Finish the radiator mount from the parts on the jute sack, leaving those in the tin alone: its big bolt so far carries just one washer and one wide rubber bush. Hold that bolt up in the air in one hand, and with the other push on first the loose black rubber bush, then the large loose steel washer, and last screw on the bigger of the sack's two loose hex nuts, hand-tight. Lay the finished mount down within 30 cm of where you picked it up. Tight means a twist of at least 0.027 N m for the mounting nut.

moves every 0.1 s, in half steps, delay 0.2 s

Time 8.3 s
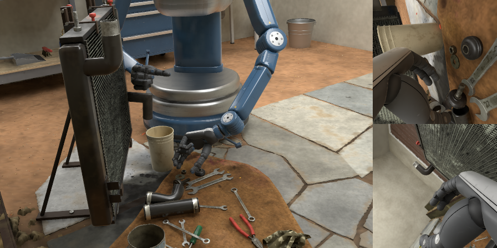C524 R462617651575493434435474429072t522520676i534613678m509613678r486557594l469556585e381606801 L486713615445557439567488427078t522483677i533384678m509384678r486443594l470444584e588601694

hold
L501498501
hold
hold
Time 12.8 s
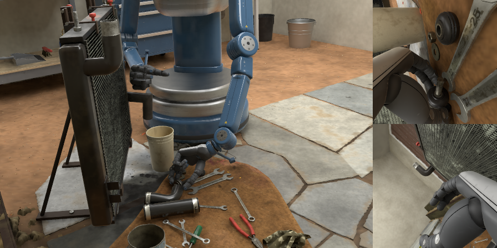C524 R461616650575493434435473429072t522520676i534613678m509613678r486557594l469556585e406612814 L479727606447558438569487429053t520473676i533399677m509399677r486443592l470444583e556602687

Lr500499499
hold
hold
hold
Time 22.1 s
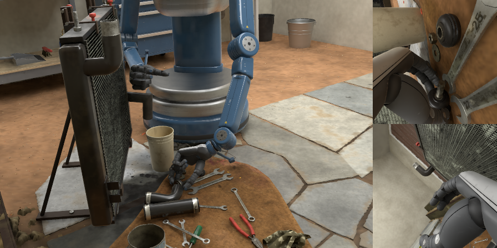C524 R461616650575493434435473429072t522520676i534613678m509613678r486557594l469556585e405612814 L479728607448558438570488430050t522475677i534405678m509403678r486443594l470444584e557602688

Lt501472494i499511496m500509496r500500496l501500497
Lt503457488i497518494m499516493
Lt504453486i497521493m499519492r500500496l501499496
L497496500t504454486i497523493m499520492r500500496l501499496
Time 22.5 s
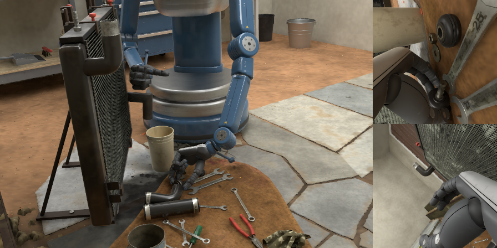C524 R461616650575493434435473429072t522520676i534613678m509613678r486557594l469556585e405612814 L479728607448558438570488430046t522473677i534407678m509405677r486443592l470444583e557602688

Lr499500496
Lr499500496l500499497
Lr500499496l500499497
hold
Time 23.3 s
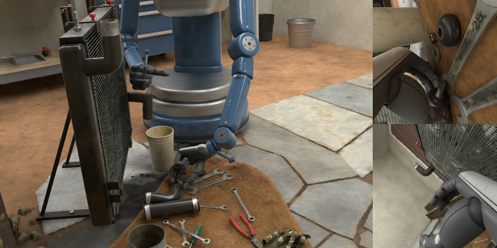C524 R461616650575493434435473429072t522520676i534613678m509613678r486557594l469556585e405612814 L479727607448558438570488430044t522471677i534406678m509405677r486442583l470442575e558602688

L511436512500498503500
L514418515503496506500r500498499
L512408516512486514500r500498499
L512408516524474521500
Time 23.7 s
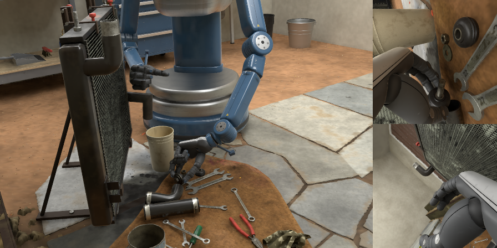C524 R461616650575493434435473429072t522520676i534613678m509613678r486557594l469556585e405612814 L480716609449559437571488431043t522471677i534406678m508407677r486441580l469441572e583601691

L506418514530464527500
L506428508531460531500
L503438508534458534500
L505440507534456534500
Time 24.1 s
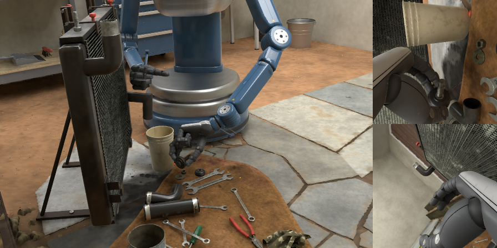C524 R461616650575493434435473429072t522520676i534613678m509613678r486557594l469556585e405612814 L482700612453563438583507444043t522471677i534406678m508407677r486439579l469441572e597598695

L503440508536456532500
L505442507534456531500
L503440506534456531500
L505442507536458532500
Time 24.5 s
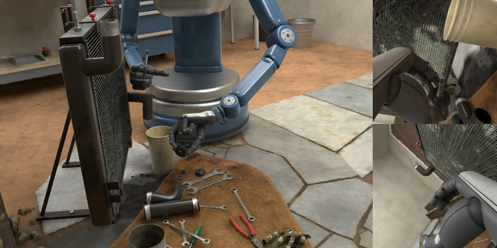C524 R461616650575493434435473429072t522520676i534613678m509613678r486557594l469556585e405612814 L483687614458569442590538479043t522471677i534406678m508407677r486439579l469441572e605600705

L506440505537460533500
L507440504538462532500
L507440504540464533500
L507440504540464533500
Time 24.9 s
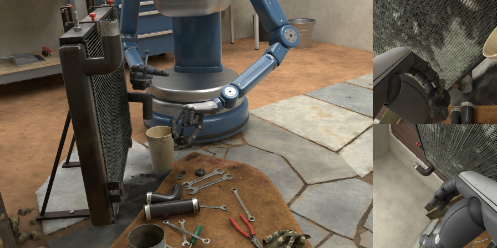C524 R461616650575493434435473429072t522520676i534613678m509613678r486557594l469556585e405612814 L484675616458576450579558520043t522471677i534406678m508407677r486439579l469441572e610602716

L507442507541466535500
L506442505541468535500
L509442505543470533500
L509442505544470535500i496525491m500518493
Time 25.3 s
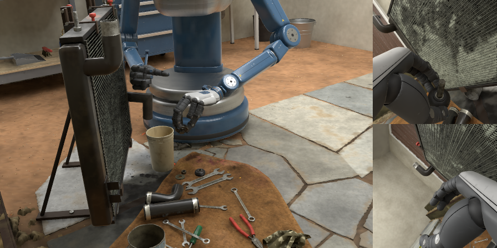C524 R461616650575493434435473429072t522520676i534613678m509613678r486557594l469556585e405612814 L485663618450578463554561558043t521471677i534406678m508407677r486439579l469441572e613603725

L509442505544470535500
L506442508544470535500e499506528
L507440507546472533500e501502520
L509440505546474533500
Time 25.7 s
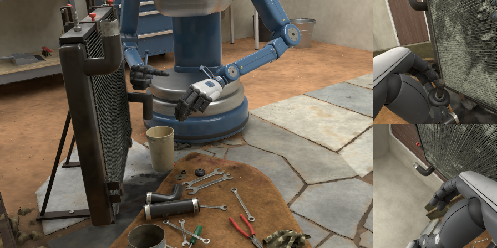C524 R461616650575493434435473429072t522520676i534613678m509613678r486557594l469556585e405612814 L487650620437574477523547585043t521471677i533406678m508407677r486439579l469441572e615603731

R508494521 L509438505548476533500
R518490549 L509440508550480531500
R531492555 L508438510548480533500
R545496540499500499500 L506438508550480534500
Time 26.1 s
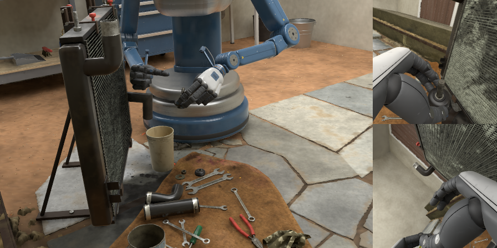C524 R461616651575493434435473429072t522520676i534613678m509613678r486557594l469556585e406611815 L488637622423562488496515599043t521471677i533406678m508407677r486439579l469441572e615604735

R529500494 L506438508551482533500e505496491
R498502439 L506438508551484533500
R495498412 L506444508547484529500
R517496416 L505452507540486525500
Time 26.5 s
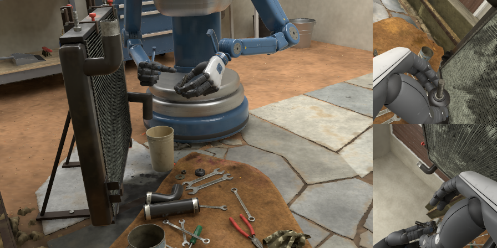C524 R468616658574493433434474429072t522520676i534613678m509613678r486557594l469556585e411611821 L489623625410544495483475595043t521471677i533406678m508407677r486439579l469441572e616603736

R538494434 L503466506523492516500
R546492450 L501486501509498505500
R535494470
R514496488 L500498500
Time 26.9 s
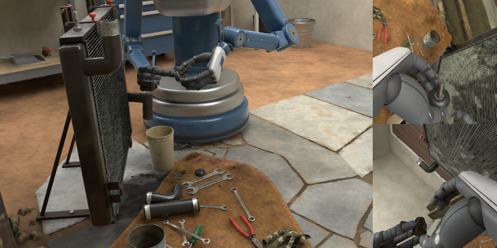C524 R471615641575492434435473429072t522520676i534613678m509613678r486557594l469556585e414616805 L489613626404528496481446582043t521471677i533406678m508407677r486439579l469441572e614604736

L500496500499502501500
L499496501
L499496501500500500500
R501498501
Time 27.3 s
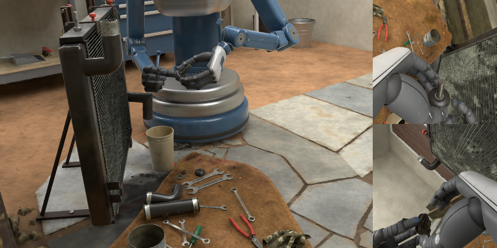C524 R476615637575492434435473429072t522520676i534613678m509613678r486557594l469556585e419617801 L490613626404528497481445581043t521471677i533406678m508407677r486439579l469441572e615604736

hold
L500498500
R499498501
R497496503 L499498501
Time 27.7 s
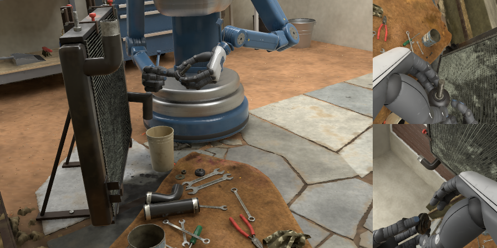C524 R476615637575493434435473429072t522520676i534613678m509613678r486557594l469556585e419617801 L489613626404528497481445581043t521471677i533406678m508407677r486439579l469441572e615604736

hold
R499498501
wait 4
Re481500494
Re468498487
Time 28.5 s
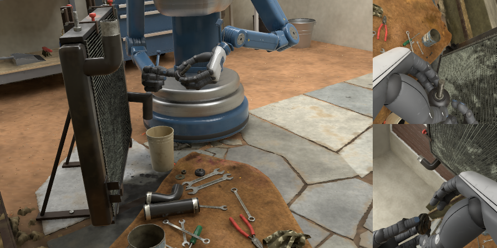C524 R476615637575493434435473429072t522520676i534613678m509613678r486557594l469556585e419617801 L489613626404528497481445581043t521471677i533406678m508407677r486439579l469441572e615604736

Re467496486
Re467496486
Re465496485
Re464496483 Li497526491m500517494
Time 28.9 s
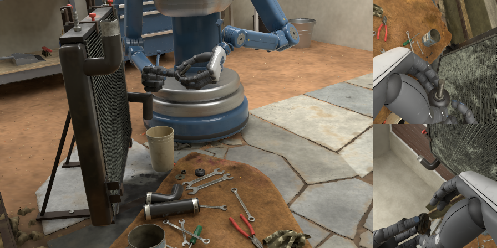C524 R476615637575493434435473429072t522520676i534613678m509613678r486557594l469556585e414617800 L489613626404528497481445581043t521471677i533406678m508407677r486439579l469441572e615604736

Re461494481
R505496494501500501500t500503500i500497500m500497500e473496479
R516494482502498504500t500504500i500498500m500498500e505504480
R526490475502498507500t501517498i499492499m500492498r500501497l501500498e527510479
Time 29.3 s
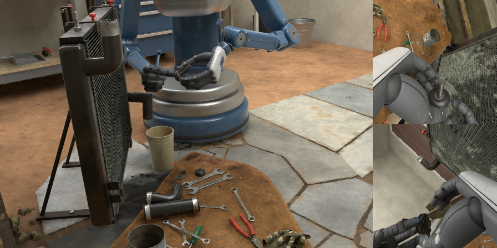C524 R476615637575492434434473429072t522520676i534613678m509613678r486557594l469556585e406616797 L489613626404528497481445581043t521471677i534406678m508406677r486439579l469441572e615604736

R527490473t500502500i500498500m500498500r500500499l501500500e534510480
R524494476502500504500t500508500i500495500m500495500r500500499l501500499
R524496479t499493501i501502500m500502501r500500501l500500501
R518496486r500500501
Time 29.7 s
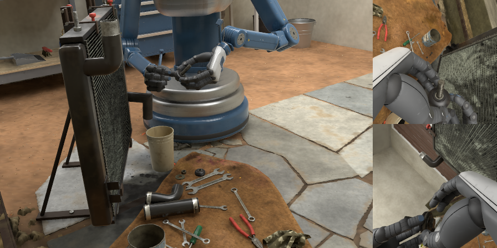C524 R480614632575496434436472428055t522531676i533607678m509607677r486557592l470556584e409617792 L489613626404528497481445581043t520471677i534406678m508406677r486439579l469441572e615604736

R508498494t499494500
Rt500498500
Lt507456486
hold
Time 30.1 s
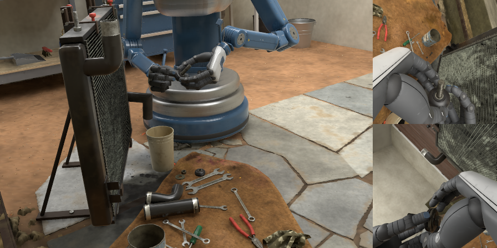C524 R484613629575497434436472428063t521524677i534609678m509609678r486557594l470556584e414618789 L489613626404528497481445581043t520471677i534406678m508406677r486439579l469441572e615604736

Rt500504500i500498500m500497500
Rt500505500i500496500m500496500
Rt500505500m500496500
Rt500504500i500496500m500496500
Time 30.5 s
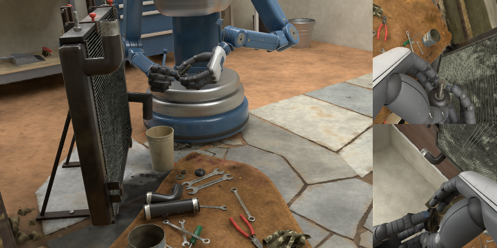C524 R484614629575497434436472428062t521525677i534609678m509608678r486557594l470556584e414618789 L489613626404528497481445581043t522471677i534406678m508407677r486439579l469441572e615604736

Rt500504500i500496500m500496500
Rm500496500
Rt500504500i500496500m500496500
Rt500499500i500496500m500496500
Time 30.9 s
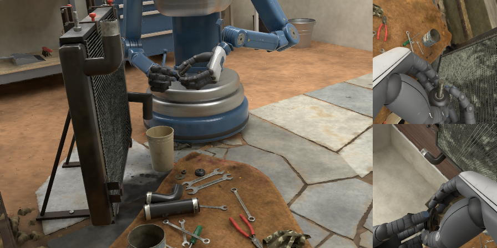C524 R484614629575497434436472428050t521530677i534602678m509602678r486557594l470556584e414618789 L489613626404528497481445581043t522471677i534406678m508407677r486439579l469441572e615604736

Rm500501500
Rt501514497i499496499m500495498r500500498l501500499
Rt503532492i498489497m500488495r500500496l501500496
Rt504544486i498481495m499480493r500500496
Rr500500496l501501496
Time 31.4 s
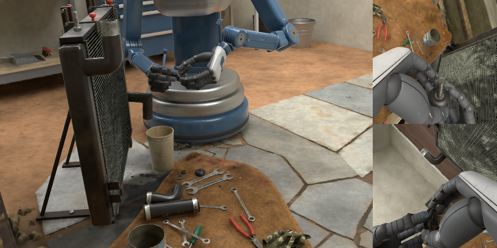C524 R484613629575497434436472428046t521532676i534600678m509600677r486557593l470556584e414618789 L489613626404528497481445581043t522471677i534406678m508407677r486439579l469441572e615604736

Ri498479495m499480494r500500496l501501496
Rr500500496
Rm500480493r500501496l500501497
Rr500501496l500501497
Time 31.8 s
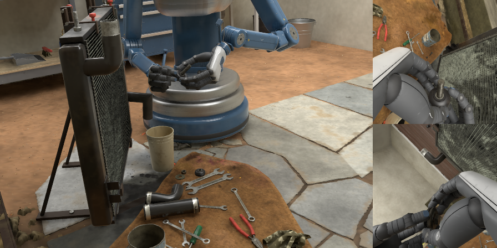C524 R484614629575497434436472428043t521534676i534600678m508599677r486557586l470557578e414618789 L489613626404528497481445581043t522471677i534406678m508407677r486439579l469441572e615604736

Lt502475495i497515496m500510497
Rt504541486r499501497l500501497 Lt500498500i500501500m500501500
Lt500501500i500499500m500499500
Rr499502498l500501498 L499498501
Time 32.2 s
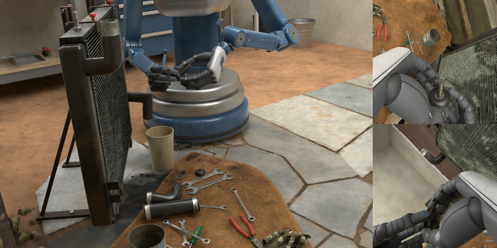C524 R484614629575497434436472428043t521534676i535600678m509599677r486558583l470558575e414618790 L489613626404528497481445581044t522471677i534406678m508406678r486439579l469441572e615604736

Lt500500499i500500499
Li500499500m500499500
Rr500502498 Lt500504500i500496500m500496500
Lt500505500i499489500m500489500r500502506l501502505
Lt500505500i499489499m500487499r500502505l500502504
Lt500501500i500493500m501492500r500503510l501503508
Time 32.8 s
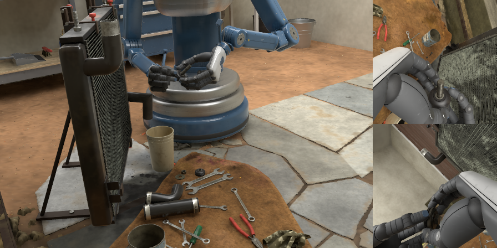C524 R484614629575497434436472428043t521534676i535600678m509599677r486560580l469559572e414618789 L489613626404528497481445581052t522475676i534401678m508402678r486439580l469441572e615604736

Lt500498500i500498500l500501505
Lt500497500r500500505l500500504
Lt500497500i500501500r500500503l501500502
Lr500500503l501500502
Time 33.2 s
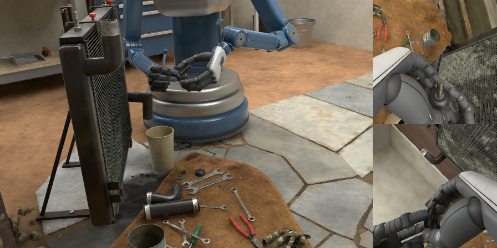C524 R484614629575497434436472428043t521534676i535600678m509599677r486561579l469559572e414618789 L489613626404528497481445581064t522477676i534392678m509392678r486443589l469444580e615604736

Ll501500502
Lr500500502l500500502
Ll500501502
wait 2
L499496501
Ll501500500
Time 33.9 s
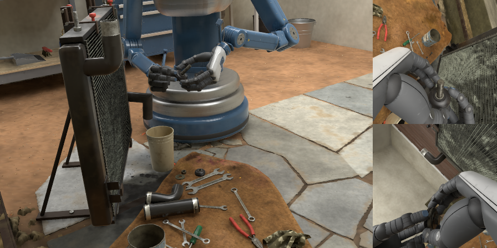C524 R484614629575497434436472428043t521534676i535600678m509599677r486561579l469559572e414618789 L489613626404528497481445581061t522475676i534393678m509392678r486443594l469445585e615604736

Rt506541487i496479494
hold
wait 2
L527490503t500501500i500499500m500499500
L553486504499502499500
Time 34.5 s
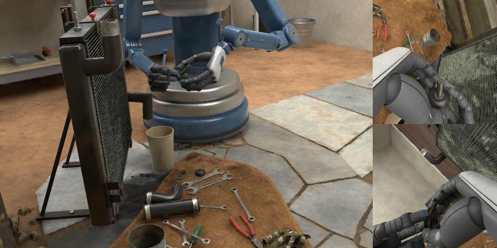C524 R484614629575497434436472428044t522534676i533600678m509599677r486561579l469559572e414618789 L489613626404528497481445581061t522475676i534393678m509392678r486443594l470445585e615604736

L567498504493510493500
L561520504485520487500
L537552504476534479500
L509576505470542473500e552442436
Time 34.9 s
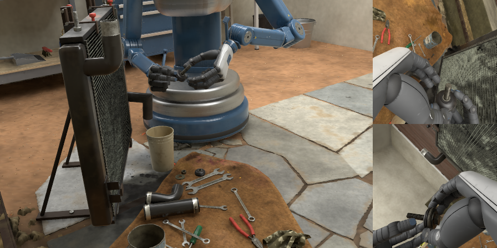C524 R484614629575497434436472428044t522534676i533600678m509599677r486561579l469559572e414618789 L498612627405530499483447583063t522475676i534392678m509391678r486443594l470445585e624598736

L496588504467546471500
R500496503499500499500 L495588506466546469500
R503498503497500494500 L493588507464546468500
R506500503497500492500 L490588508464546468500
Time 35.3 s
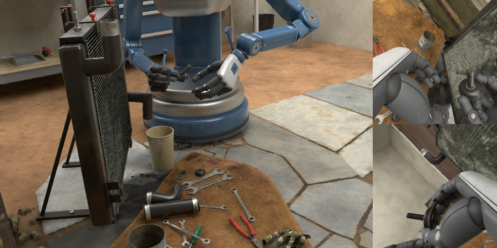C524 R484614628575497434436472428044t522534676i533600678m509599677r486561579l469559572e414618789 L503630629416551520504470595063t522475676i534392678m509391678r486443594l470445585e636584721

L488588508466546469500
R501500501500500497500 L488588511466544469500
R499498501 L488588511466544469500
Rt504541486 L488590513466546469500
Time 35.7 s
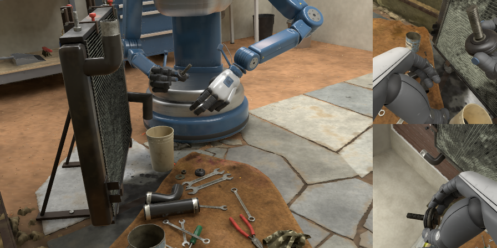C524 R485614629575493434435473429044t522534676i533600678m509599677r486561579l469559572e414618788 L503649631436571528530489595063t522475676i534392678m509391678r486443594l470445585e634582712

L488590513466546469500
L488590513466544469500
L488590513466544469500
L489590515466544469500
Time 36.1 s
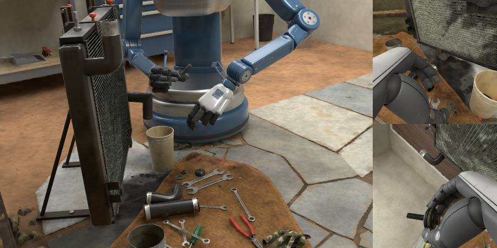C524 R485614629575493434435474429044t522534676i533600678m509599677r486561579l469559572e414618788 L502670633464590525559501580063t522475676i534392678m509391678r486443594l470445585e627584703

L491592516470540473500
L491594513475532477500
L495592509481522485500
L497584506487514491500
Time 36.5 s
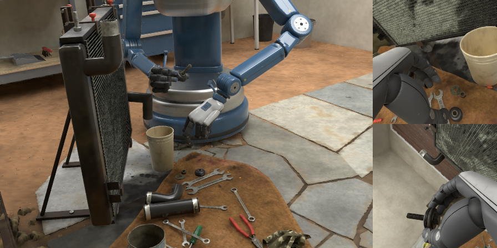C524 R485614629575493434435474429044t521534676i533600678m509599677r486561579l469559572e414618788 L501691635490599510583502556063t522475676i534392678m509391678r486443594l470445585e618588698

L500576503493508493500
L497564503
L500536500
hold
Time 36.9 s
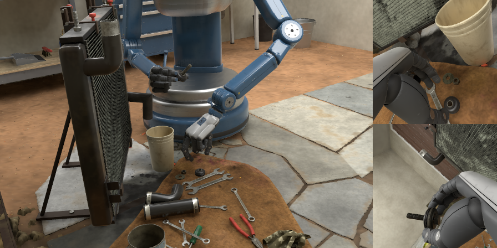C524 R485614629575493434435474429044t521534676i533600678m509599677r486561579l469559572e414618788 L501710636500600501589500545063t522475676i534392678m509391678r486443594l470445585e608594697

L501496501
hold
hold
hold
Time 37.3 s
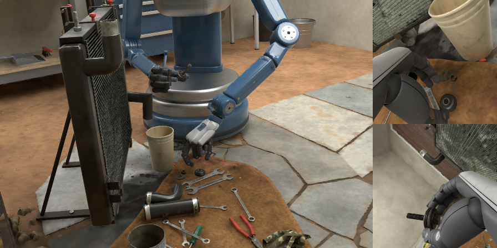C524 R485614629575493434435474429044t521534676i533600678m509599677r486561579l469559572e413618788 L501715636500600500589500545063t522475676i534392678m509391678r486443594l470445585e606595697

R500496500
hold
R500496500
hold
Rt503540487
hold
L500510500t500497500i500504500m500504500
L503530497t500496500i500503500m500502500r500500499
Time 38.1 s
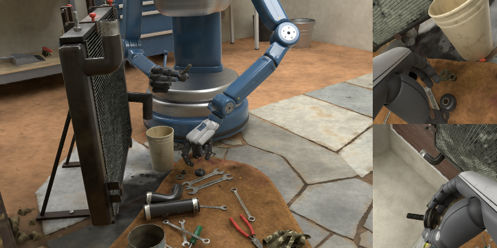C524 R485614629575493434435474429044t521534676i533600678m509599677r486561579l469559572e414618788 L501715636500600500589500545063t522475676i534392678m509391678r486443594l470445585e606595697

L503544497t501482498i499509499m499508498r500500497l500499497
L503546497t499499500i500501500m500502500r499500500l500500501
L503540497t500495499i500504499m500504499r499500500l501500500
L501532499t499507501i500497500m500498501r500500502l500500502
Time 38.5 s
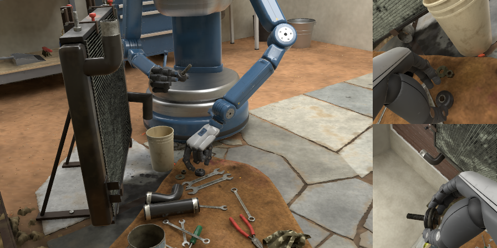C524 R485614629575493434435474429043t520534676i533600678m509599677r486561579l469559572e414618788 L501723635500600501589500545046t522465676i533398678m509397677r486443592l470444583e602596696

L500522500
hold
hold
hold
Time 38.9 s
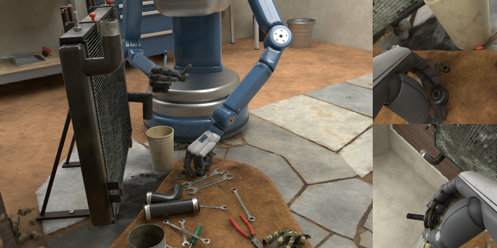C524 R485614629575493434435474429043t520534676i533600678m509599677r486561579l469559572e414618788 L502729635500600501589500545053t521470676i533396678m509396678r486443594l470444585e597597694

hold
Lt500496500i500502500m500503500
Lt500495500i500504500m500505500
Lt500495500
Lt500496500i500504500m500505500
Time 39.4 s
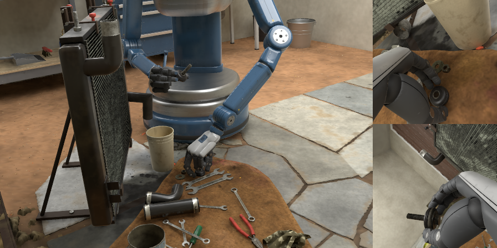C524 R485614629575493434435474429043t520534676i533600678m509599677r486561579l469559572e414618788 L502729635500600500589500545051t521469677i533397678m509397678r486443594l469444585e597597694

Lt500501500i500503500m500505500
Li500504500m501500500
Rt505540487 Lm500499500
Li500504500
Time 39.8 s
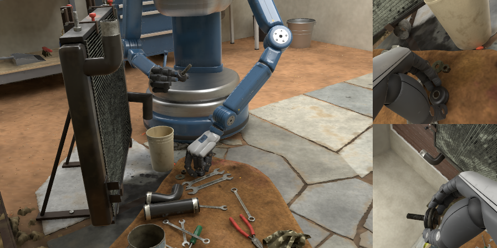C524 R485614629575493434435474429043t520534676i533600678m509599677r486561579l469559572e414618788 L501729635500600500589500545044t521467677i533402678m509402678r486443594l469444585e597597694

Lt501489498m500506498r500500498l501500498
Lt502477495i499508498m500512497r500500496l501500496
Lt503468491i498513496m499515495r500500496
Lt502471492r500500496l501499496
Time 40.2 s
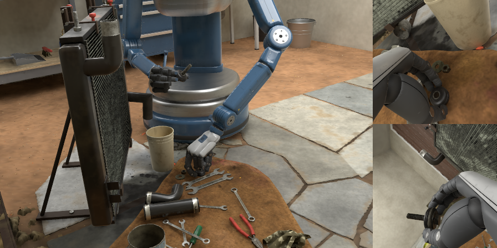C524 R485614629575493434435474429043t521534676i533600678m509599677r486561579l469559572e414618788 L501729635500600500589500545040t522465676i534404678m509404677r486443592l470444583e597597694

Lt502471492i498515496m499515495r500500496l501499496
Lr500500496
Lr500499496l500499497
Lt502479495i499511498m500511497r500499496l500499497
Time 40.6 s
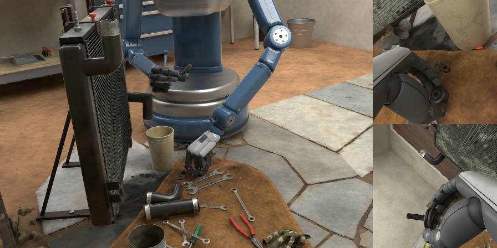C524 R485614629575493434435474429043t521534676i533600678m509599677r486561579l469559572e414618788 L502729635500600500589500545036t522462676i533405677m508405677r486443588l470443578e597597694

Lt501481495i499509498m500509497r500499496l500499497
L499484501r499499496l500499497
L501458501l500499497
L501432501r499498498
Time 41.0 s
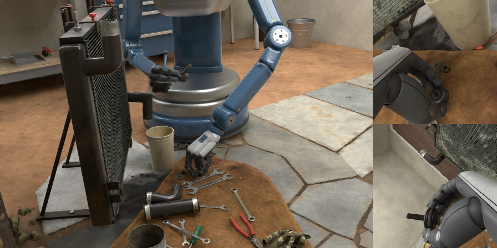C524 R485614629575493434435474429043t521534676i533600678m509599677r486561579l469559572e414618788 L501728635500600500589500545037t521463676i533405678m508405678r486442582l470442574e598597694

L503416497501498501500t501479495i499511497m500510496r500498498l500499499
L500406494504492501500t502476494i499512497m500512496
L505402491509486502500t502473492i498514496m500513495r500498499
L505400488512478505500t502472492m500514495e541478502
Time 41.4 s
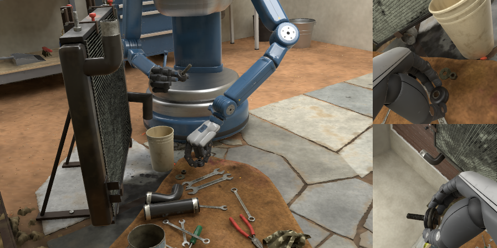C524 R485614629575493434435474429043t521534676i533600678m509599677r486561579l469559572e414618788 L502714635500600500589500546037t521463676i534405678m508405677r486440580l469440572e605595697

L509398484516472506500e538478502
L509398484519468506500
L512396481520466505500
L509396481520466505500
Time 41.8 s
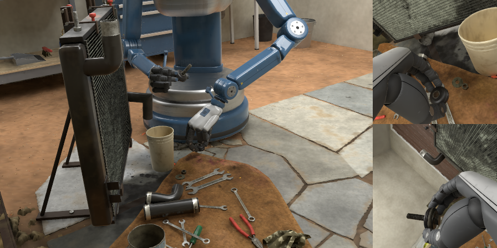C524 R485614629575493434435474429043t521534676i533600678m509599677r486561579l469559572e414618788 L503693632495599509579498561036t521462676i533405678m509405677r486439579l469440572e615591699

L510396480519466506500
L510398482519466506500
L512396481520466505500
L510396482522466506500
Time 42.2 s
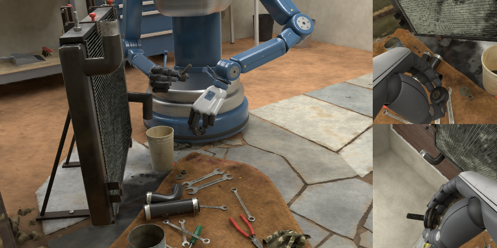C524 R485614629575493434435474429043t521534676i533600678m509599677r486561579l469559572e414618788 L505671629486597520561493579036t521462676i533405678m509405677r486439579l469440572e621588701

L509396481520466507500
L510396482519466506500e512478484
L510396482520466505500e510478480
L510396482520466505500
